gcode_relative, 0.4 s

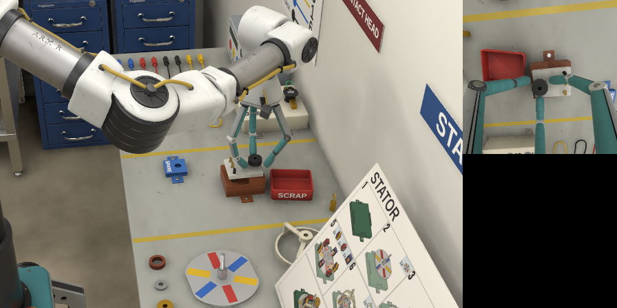R 585 -169 67, 0 0 -100, -77 64 0, 38, tips 0 -25 199, 22 12 200, -21 13 200. Base. Camera 165 -1340 1018, 24 76 -60, 96 -27 4

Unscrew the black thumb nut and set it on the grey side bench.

G91 G1 X-0.4 Y0.6 Z-0.6 A0.1 B0.0 C-51.0 S29.7
M100 (thumb) 0.0 4.1 0.0
M100 (index) -5.0 -2.1 0.1
M100 (middle) 3.9 -3.3 0.1
